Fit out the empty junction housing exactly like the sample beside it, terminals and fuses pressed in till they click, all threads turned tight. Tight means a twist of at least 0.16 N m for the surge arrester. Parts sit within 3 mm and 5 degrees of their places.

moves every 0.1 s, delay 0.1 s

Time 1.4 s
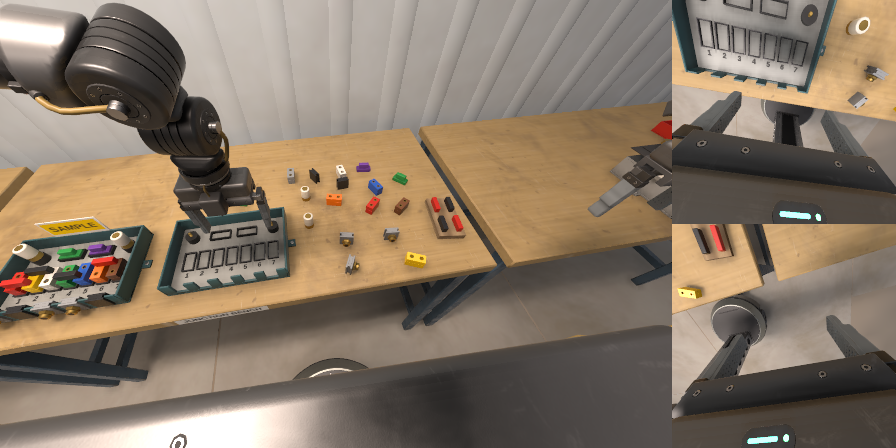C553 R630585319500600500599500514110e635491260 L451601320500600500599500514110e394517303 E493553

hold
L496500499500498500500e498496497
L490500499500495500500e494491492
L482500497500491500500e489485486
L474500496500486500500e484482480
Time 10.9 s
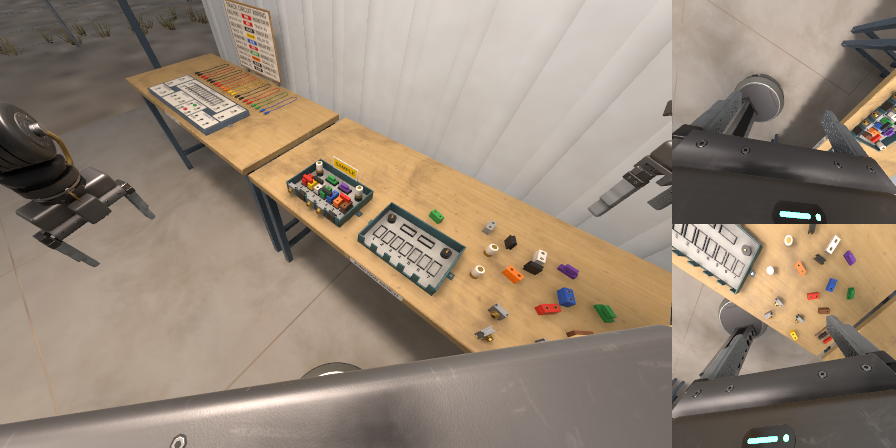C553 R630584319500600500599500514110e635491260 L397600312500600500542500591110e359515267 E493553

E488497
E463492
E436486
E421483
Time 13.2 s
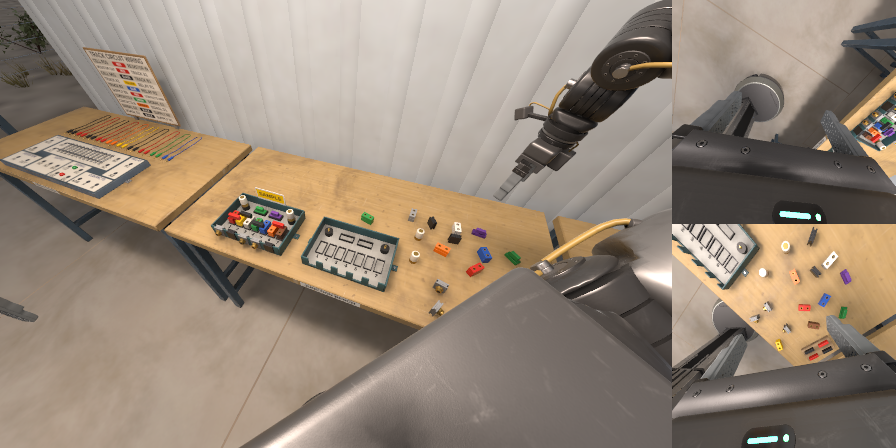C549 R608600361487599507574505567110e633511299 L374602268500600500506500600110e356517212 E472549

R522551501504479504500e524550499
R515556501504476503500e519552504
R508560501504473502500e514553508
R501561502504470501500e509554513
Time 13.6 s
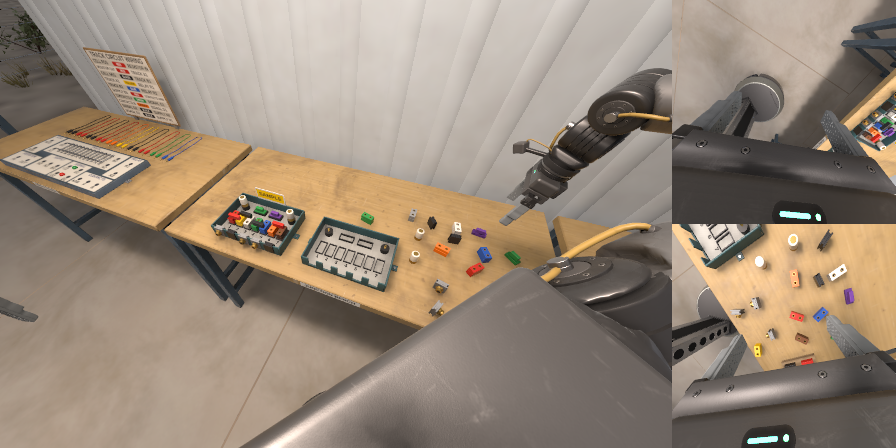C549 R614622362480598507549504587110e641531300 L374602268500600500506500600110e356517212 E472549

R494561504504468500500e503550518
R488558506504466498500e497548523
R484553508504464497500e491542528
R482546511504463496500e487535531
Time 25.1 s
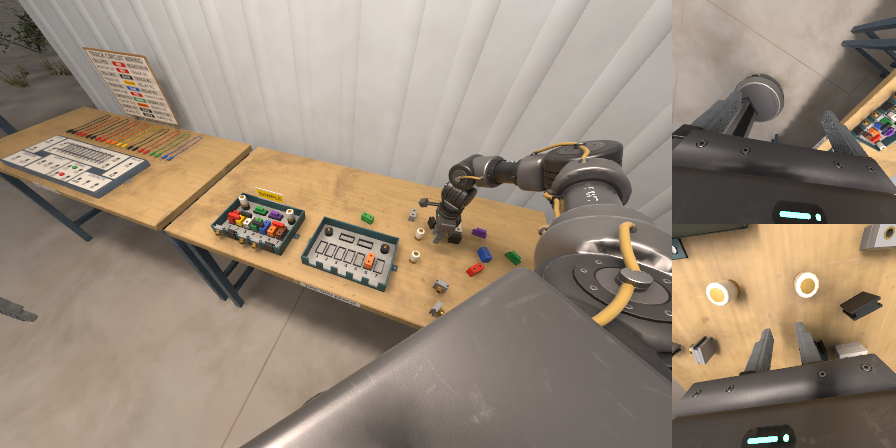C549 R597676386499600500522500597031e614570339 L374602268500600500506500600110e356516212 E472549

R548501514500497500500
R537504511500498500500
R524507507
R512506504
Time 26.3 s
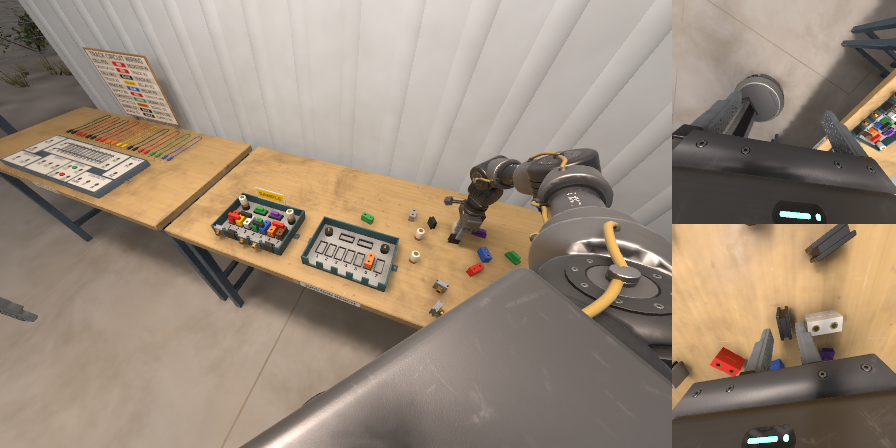C549 R616682392500600500523500597031e609576341 L374602268500600500506500600110e356516212 E472549

R499519500
R499516500
R500510500
hold
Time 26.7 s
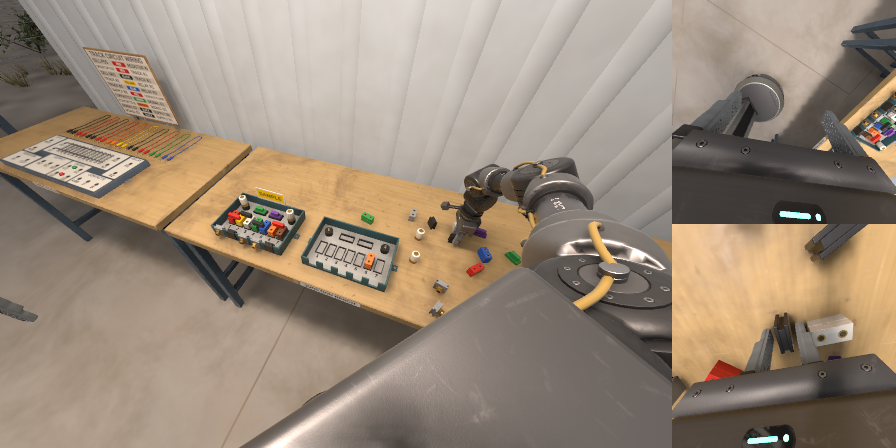C549 R616689392500600500526500597031e605582342 L374602268500600500506500600110e356516212 E472549

hold
R501499500501500500469
hold
hold
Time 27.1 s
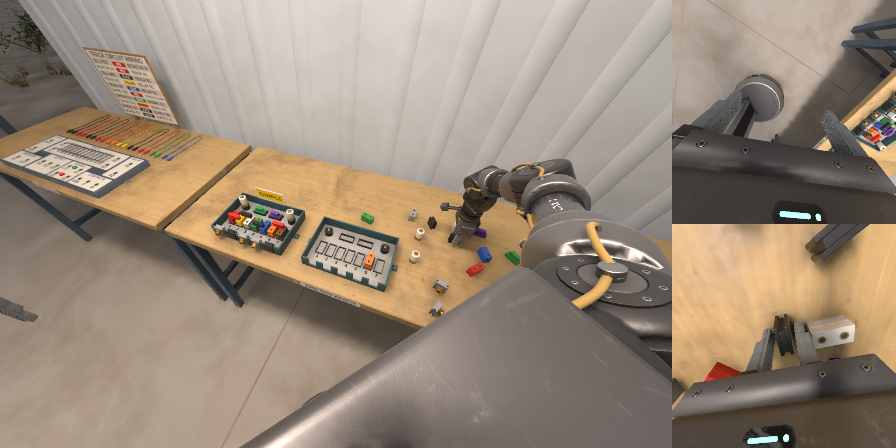C549 R616688392500600501526499597017e606582342 L374602268500600500506500600110e356516212 E472549

hold
R499499500
R499490500
R499479500
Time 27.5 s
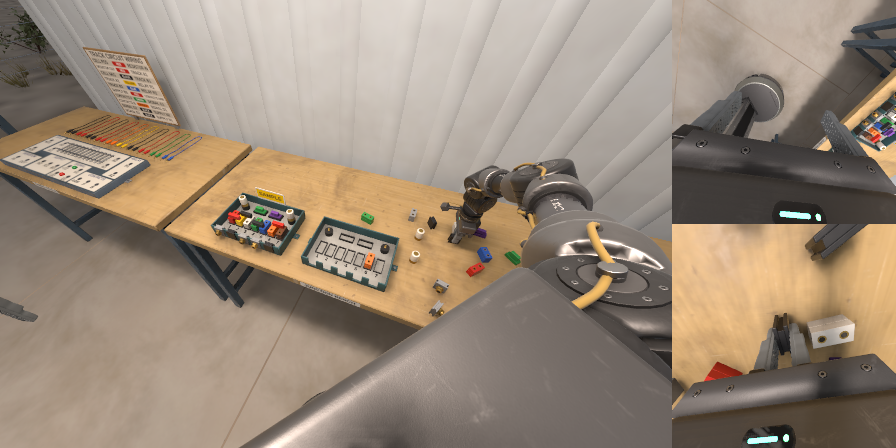C549 R616688392500600501526499597016e606581342 L374602268500600500506500600110e356516212 E472549

R497465497
R490458493
R475466484499501501500e523471488
R460481476499502501500
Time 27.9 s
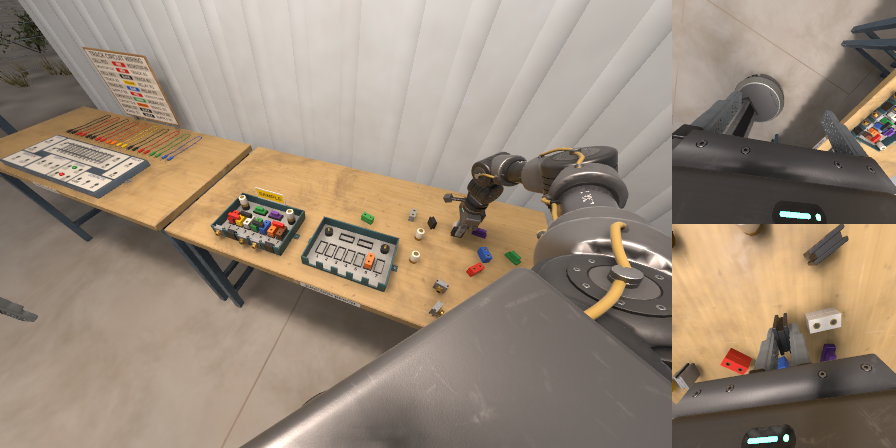C549 R612674390500600501526499597016e615570338 L374602268500600500506500600110e356516212 E472549

R451494471499502500500
R449499471500502500500
R447501471
R448500470500502501500
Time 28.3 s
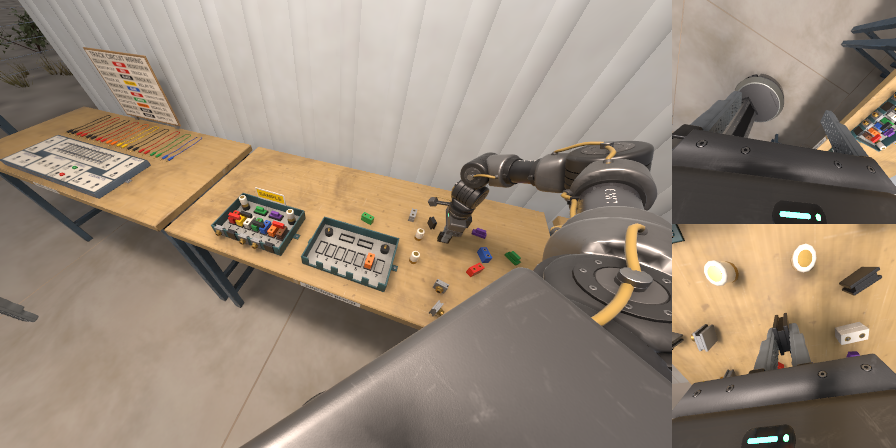C549 R592672378501600501529499596016e619568335 L374602268500600500506500600110e356517212 E472549

R448500470
R449500470499502500500e488503510
R449500470e483503514
R448500470499501500500
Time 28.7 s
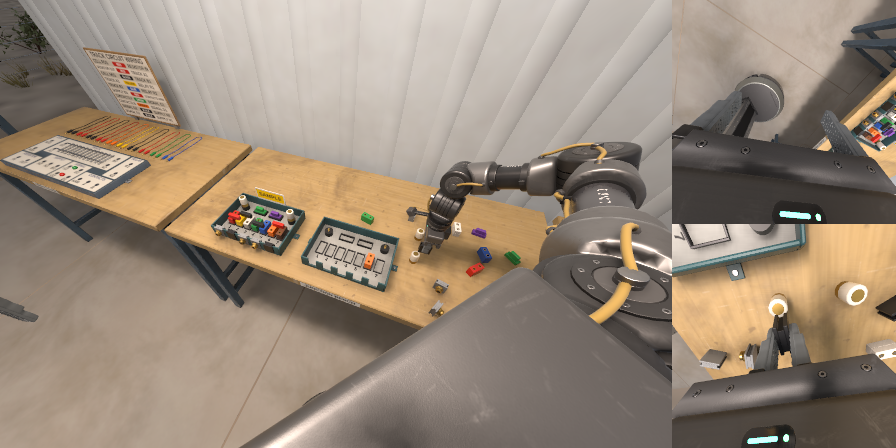C549 R572672366500600501531499595016e615569339 L374602268500600500506500600110e356517212 E472549

R449500471500502501500
R448500471500502501500
R450500470
R449500470499501500500
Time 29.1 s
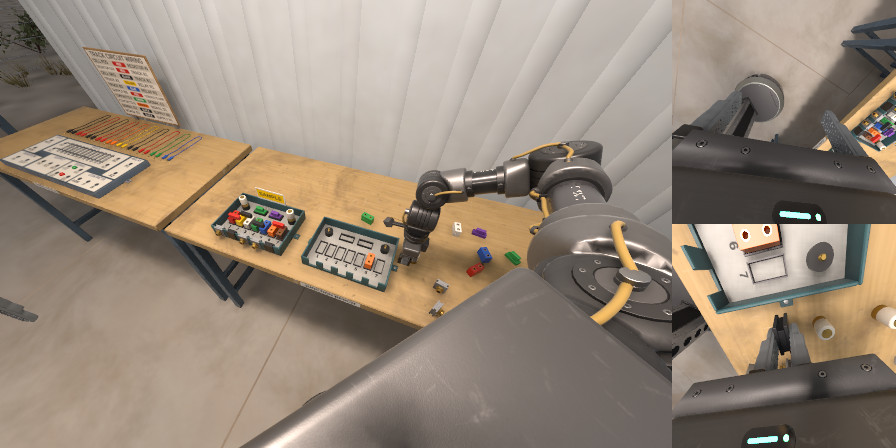C549 R552672355500600501533499594016e605573345 L374602268500600500506500600110e356516212 E472549

R451500471499502500500
R454501474e458511518
R465503480500501500500
R476505486
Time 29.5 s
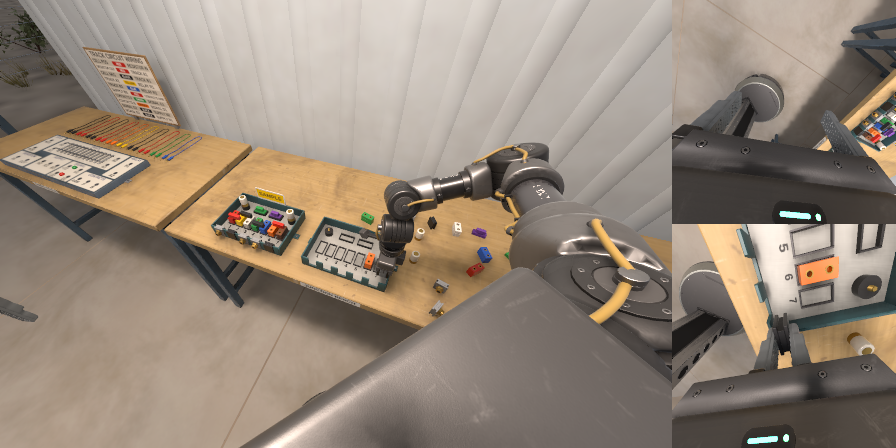C549 R535673344500600500535500594016e589578352 L374602268500600500506500600110e356516212 E472549

R488505492
R495503496
hold
hold
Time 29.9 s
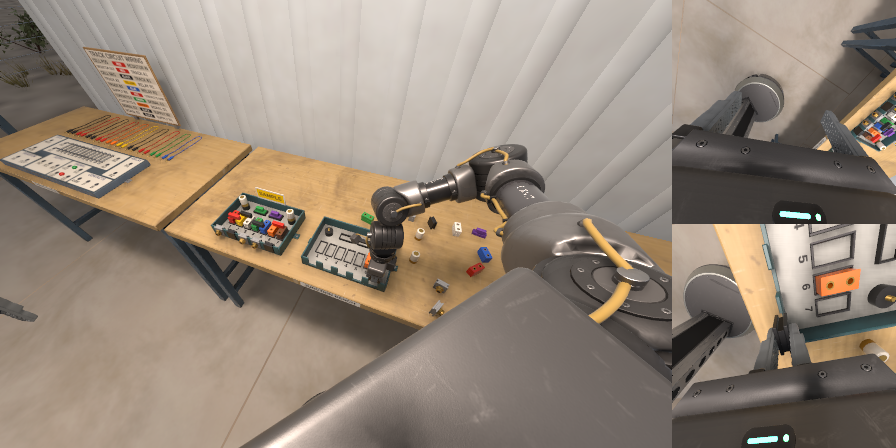C549 R531674342500600500535500594016e585579352 L374602268500600500506500600110e356516212 E472549

hold
R499501500
R499504500
R500506500
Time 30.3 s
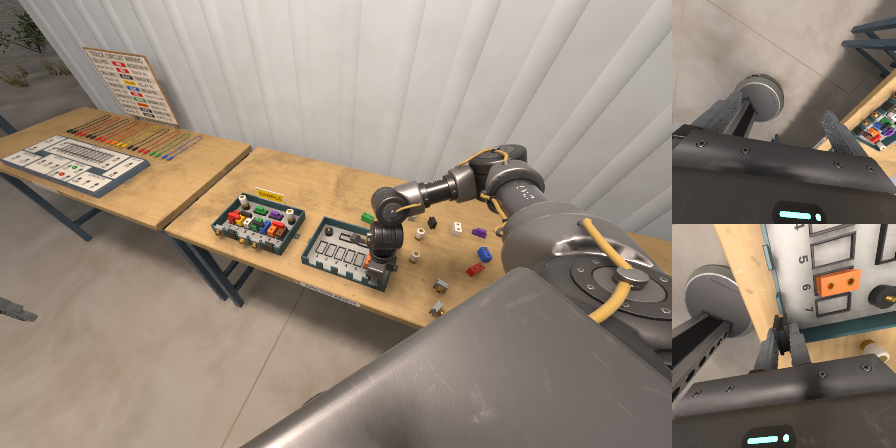C549 R531675342500600500535500594016e585580352 L374602268500600500506500600110e356516212 E472549

R500507500
R500509500
R500510500
R500508500
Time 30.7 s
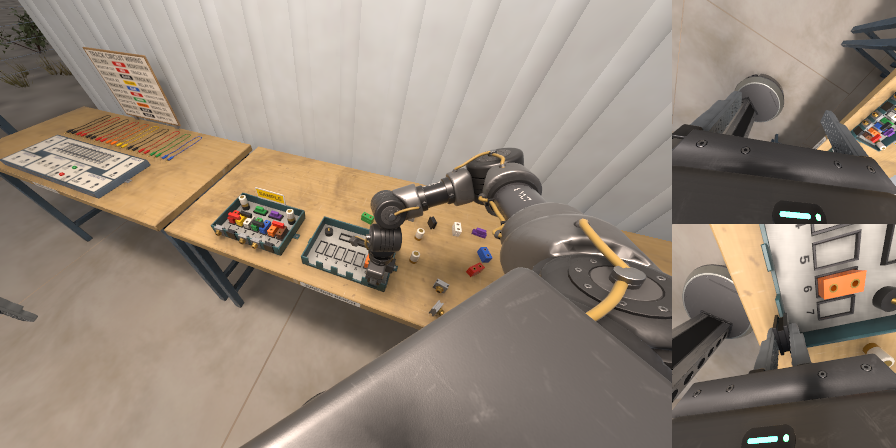C549 R531678342500600500535500594016e585582352 L374602268500600500506500600110e356516212 E472549

R500503500
hold
hold
R500507500
R500514500
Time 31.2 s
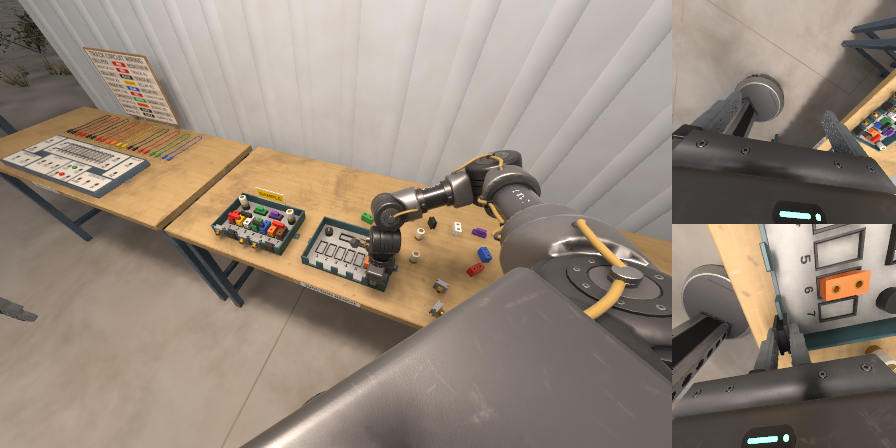C549 R531679342500600500535500594016e585583352 L374602268500600500506500600110e356516212 E472549

R500517500
R501514500
R500508500
hold
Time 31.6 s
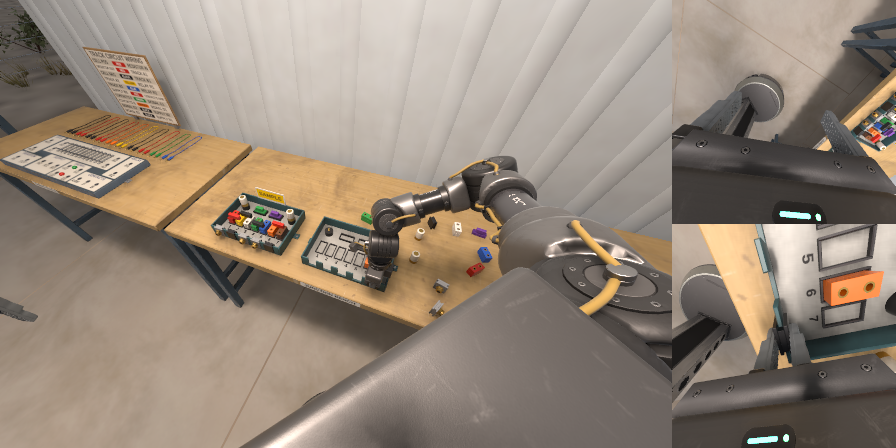C549 R531685342500600500535500594016e584586351 L374602268500600500506500600110e356516212 E472549

hold
hold
R500502500500501500510
hold
R500502500500500500500
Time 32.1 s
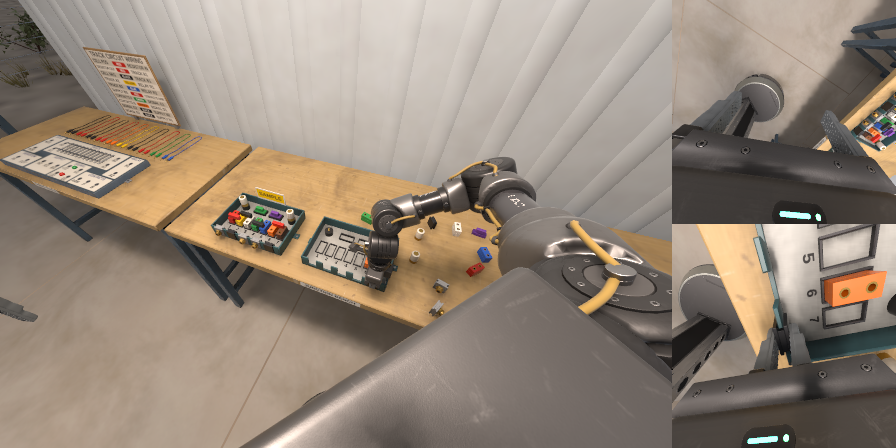C549 R531685342500600500536500593018e584586351 L374602268500600500506500600110e356516212 E472549

hold
R500498500
R501490500
R503480499
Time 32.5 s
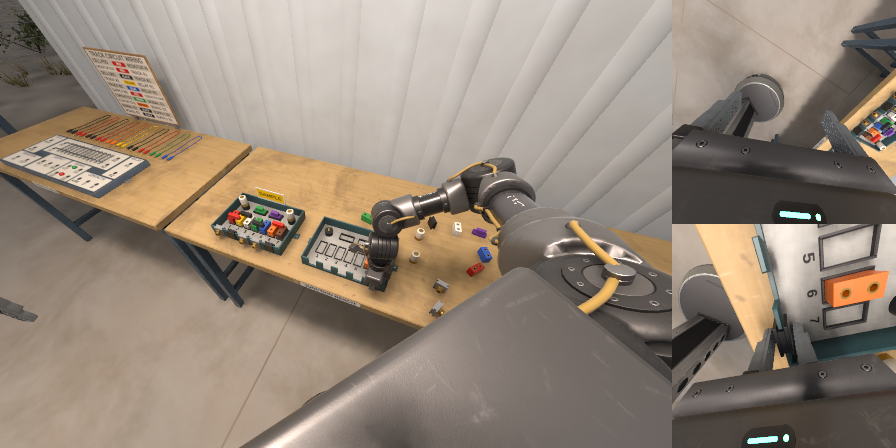C549 R531685342500600500535500594026e584586351 L374602268500600500506500600110e356516212 E472549

R515475499500502500500
R531475498500504500525
R546484498500506500500e544479486
R555493497500506500500
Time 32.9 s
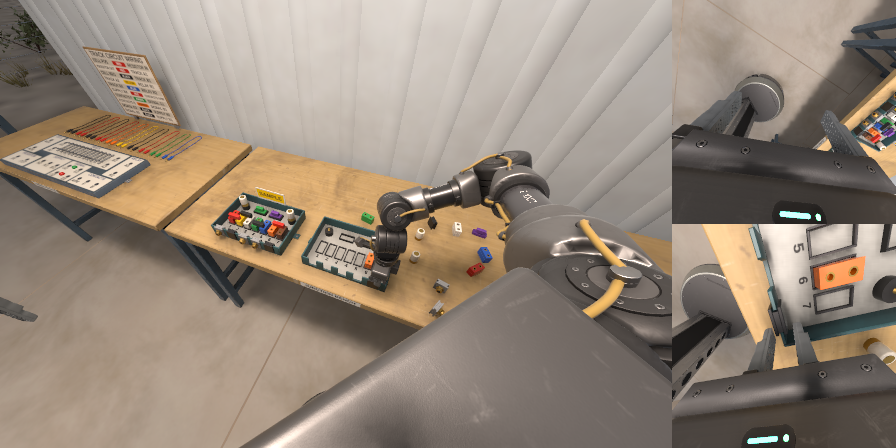C549 R539676342500600501538500592036e596579348 L374602268500600500506500600110e356516212 E472549

R557499496500506500500
R558500497500507500500
R557500497500507500500
R556500497500507500500
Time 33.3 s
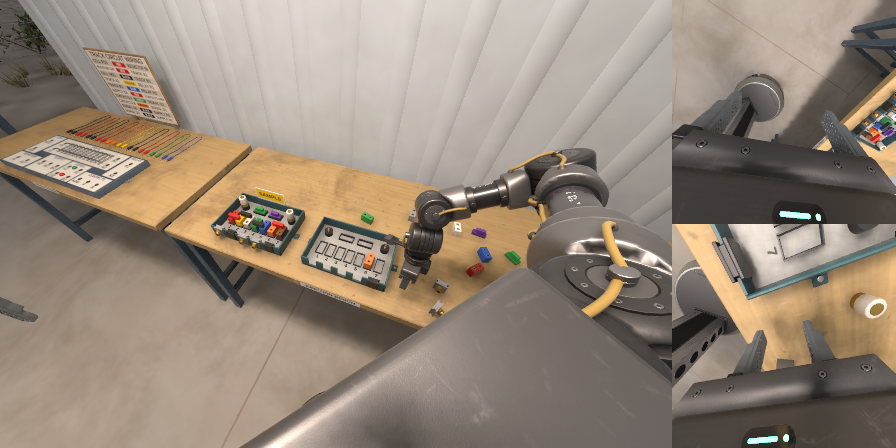C549 R561675341500600500547500588051e616573337 L374602268500600500506500600110e356517212 E472549

R555501496500506500500
R552502497500506500500
R538506498500504500500
R524509499500503500500
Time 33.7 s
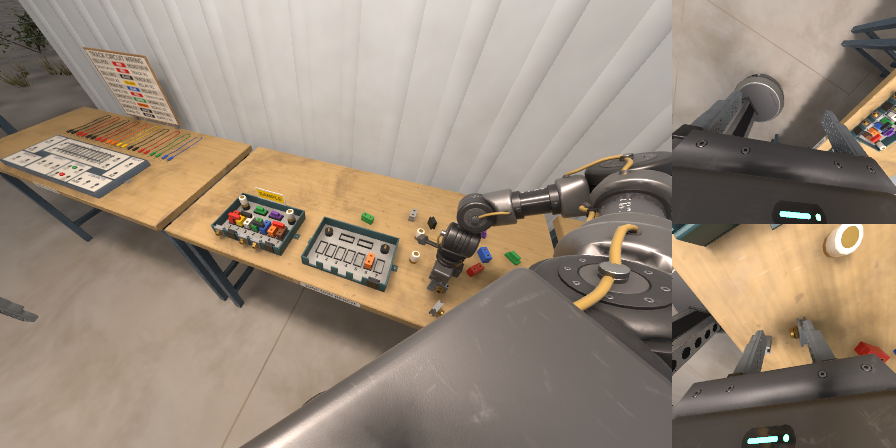C549 R582676340500600500554500584051e629567325 L374602268500600500506500600110e356517212 E472549

R511508500
R505505500
hold
hold
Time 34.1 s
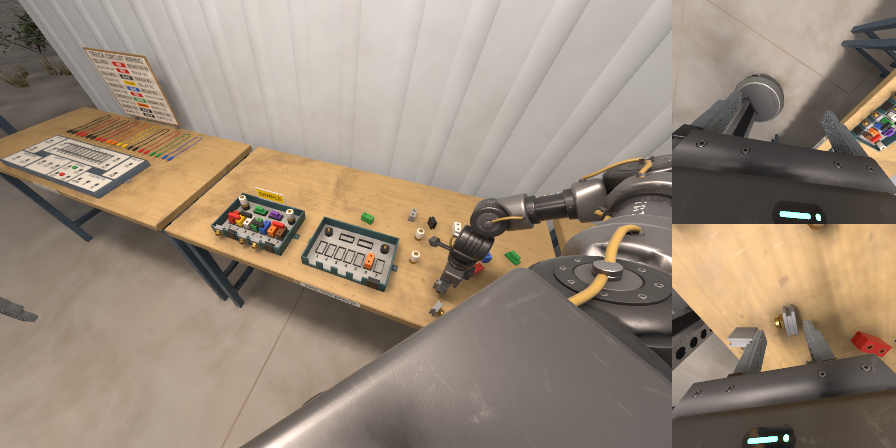C549 R587679340500600500555500583051e630567324 L374602268500600500506500600110e356516212 E472549

hold
R500506500
R500513501
R500520501
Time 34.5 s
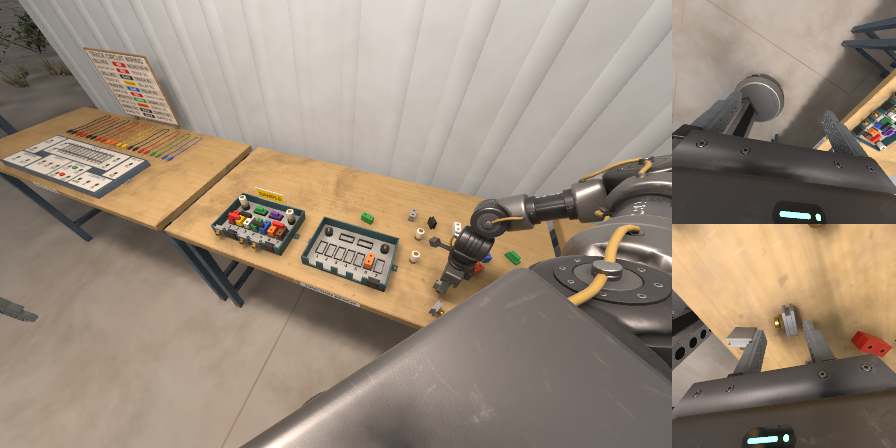C548 R587680340500600500555500583051e629568325 L374602268500600500506500600110e356517212 E472549

R500521501
R500520500
R501517500
R501511500
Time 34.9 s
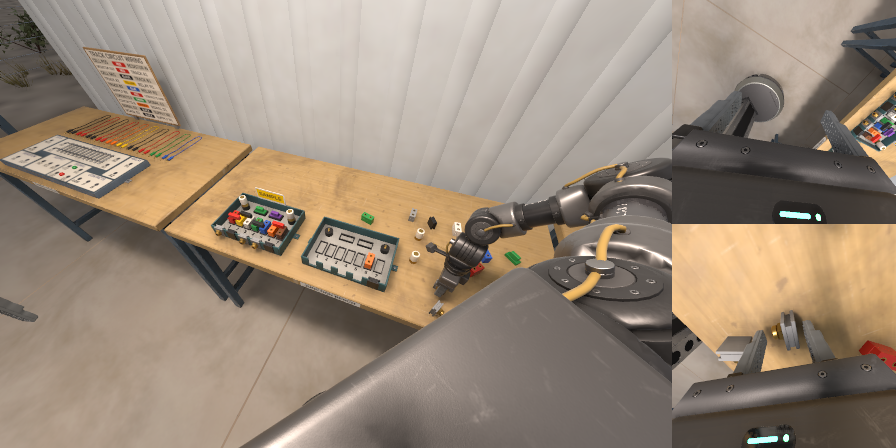C549 R587688340500600500555500583051e626572327 L374602268500600500506500600110e356516212 E472549

hold
hold
R500499500500500500460
R500499500500500500460
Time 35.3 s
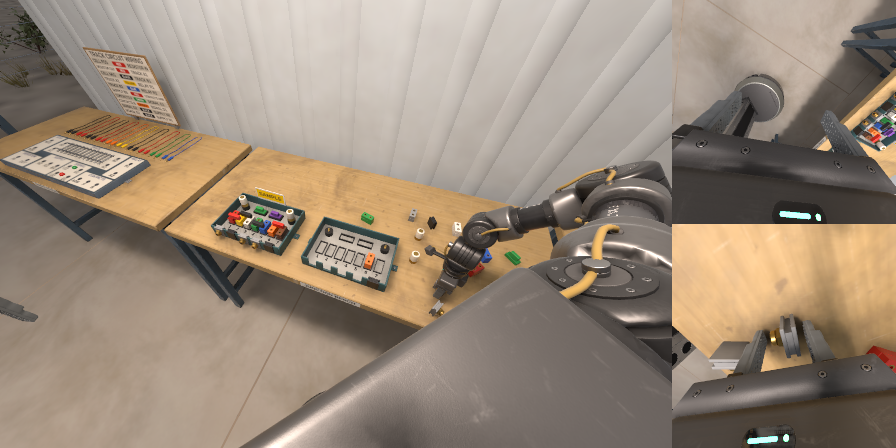C549 R587690340500600500555500583051e626573327 L374602268500600500506500600110e356516212 E472549

R500499500500500500460
R500500500500500500460
R500500500500500500468
hold
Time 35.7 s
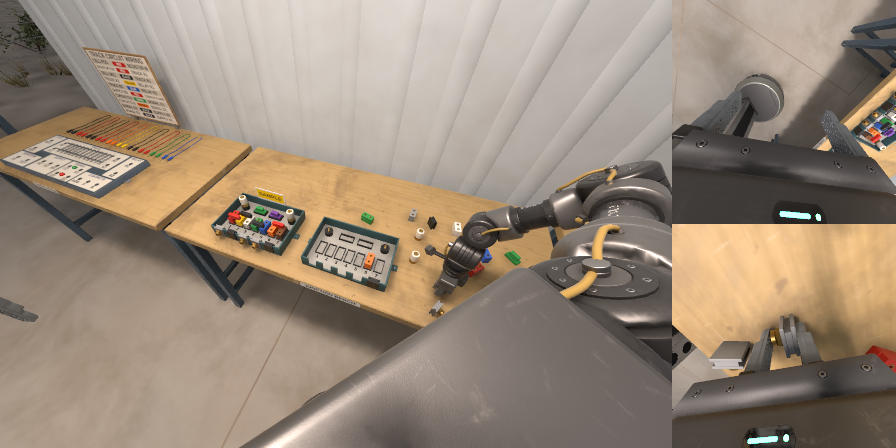C549 R587690340500600500555500583031e626573327 L374602268500600500506500600110e356517212 E472549

R500499500
R500491500
R500480500
R497466500
R492458500
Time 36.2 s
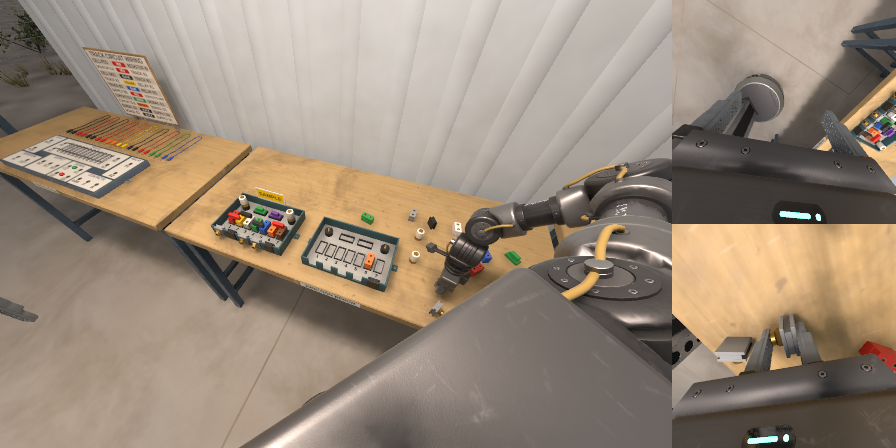C549 R587683340500600500555500583031e628569325 L374602268500600500506500600110e356516212 E472549

R476465502500498500500
R459478503500496500500e481503521
R446491505499495500500
R443497506499495500500
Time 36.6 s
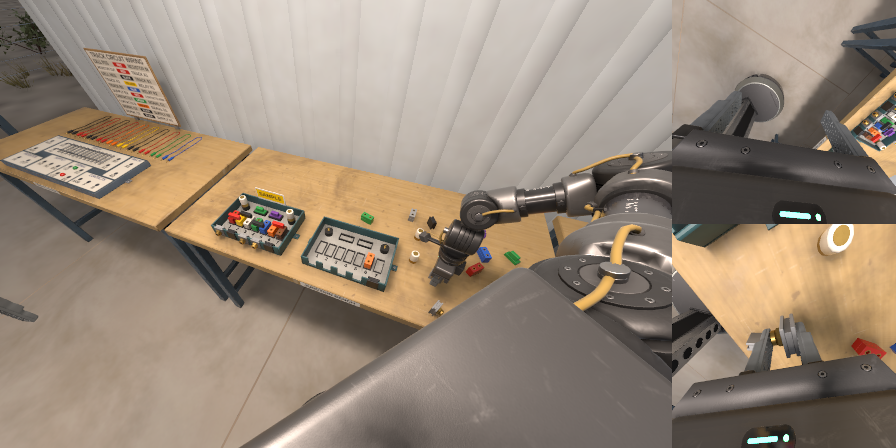C548 R573673342500600501552500585031e623568332 L374602268500600500506500600110e356516212 E472549

R443500505500495500500
R444500504500494500500
R444500504500494500500
R444500504500495500500
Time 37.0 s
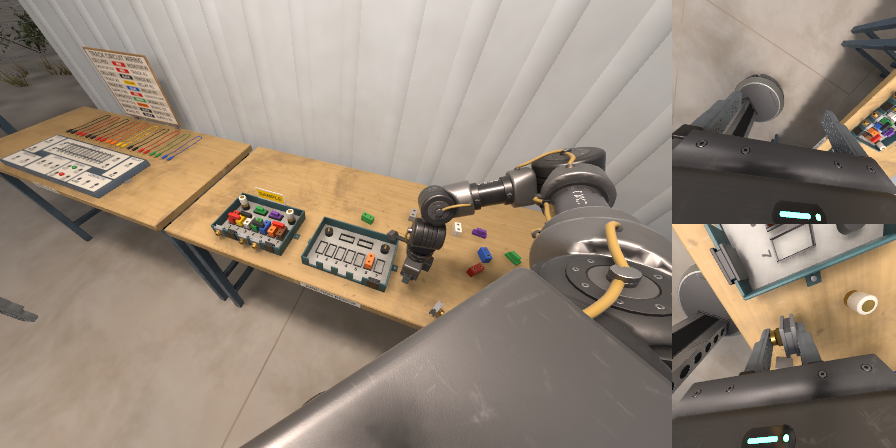C549 R551673343500600500545500589031e605575344 L374602268500600500506500600110e356516212 E472549

R444500504500495500500e445511526
R444500505500495500500e443506524
R445500505500495500500e444505520
R450500504500495500500e450507514
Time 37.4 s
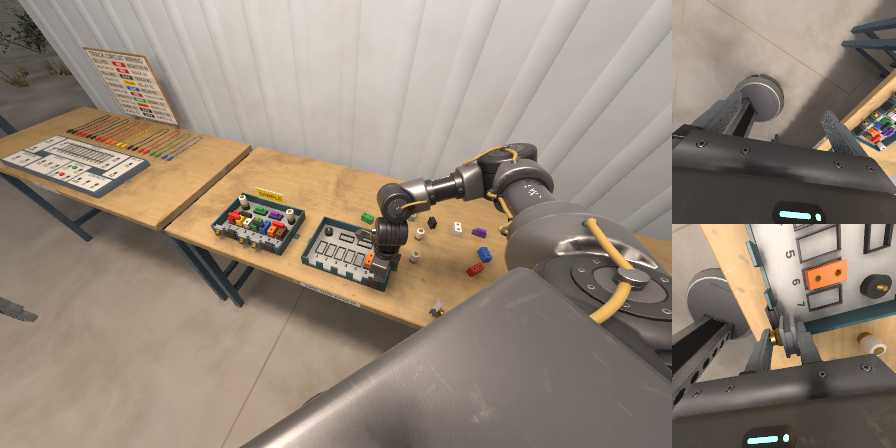C549 R529673345500600500539500592031e584579353 L374602268500600500506500600110e356516212 E472549

R462504502
R477507501501498500500
R489507501
hold
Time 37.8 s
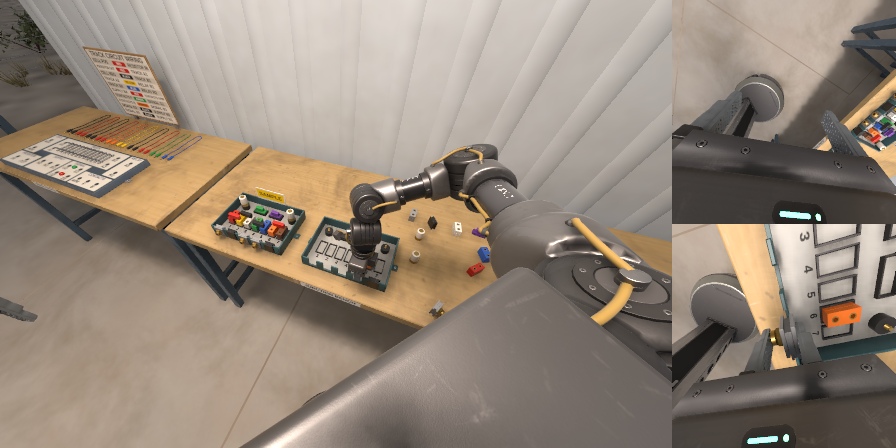C549 R518675345500600501536499593031e572582355 L374602268500600500506500600110e356516212 E472549

R499501500
hold
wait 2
R500502500
R501504501
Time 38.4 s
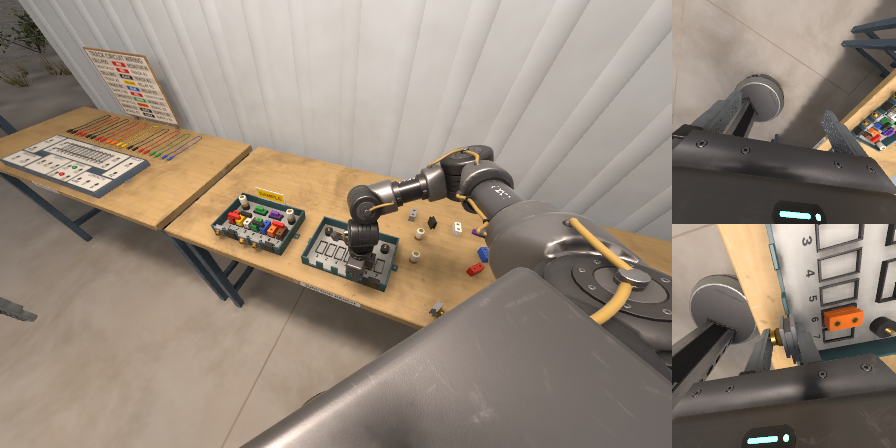C549 R517675345500600501536499593031e572582355 L374602268500600500506500600110e356516212 E472549

R501506501
R500507500
R500510500
R500511500
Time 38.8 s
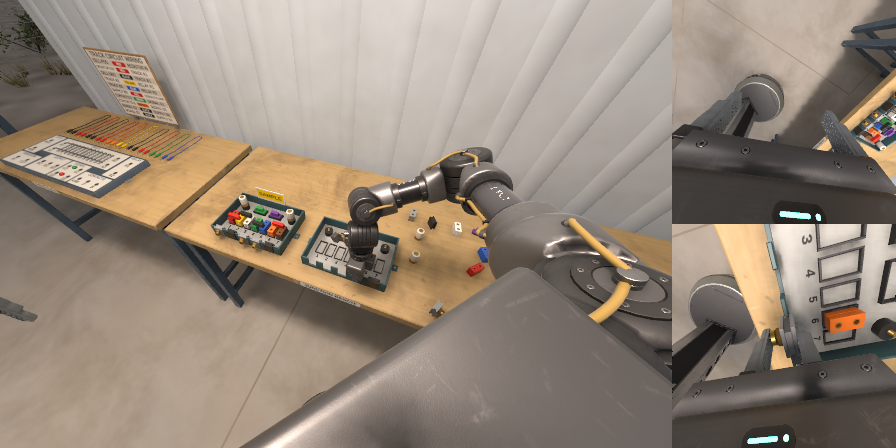C549 R517678345500600501536499593031e571584355 L374602268500600500506500600110e356516212 E472549

R500507500
hold
hold
R500507500
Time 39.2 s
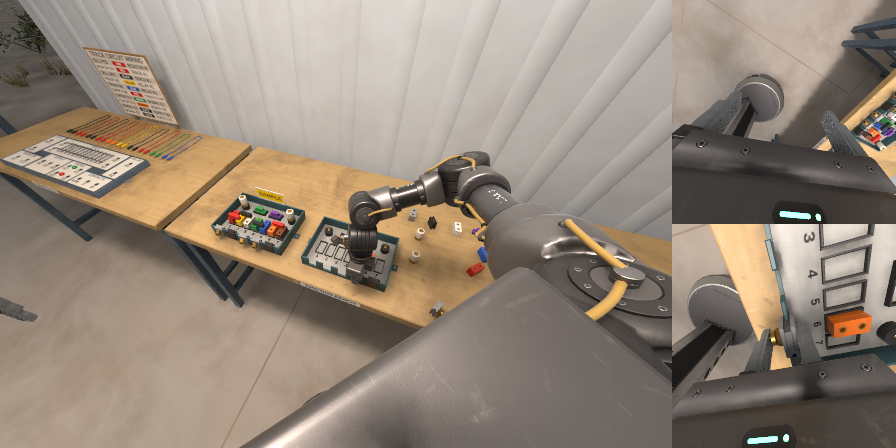C549 R517680346500600501536499593031e571585354 L374602268500600500506500600110e356516212 E472549

R500514500
R500517500
R500514500
R500509500
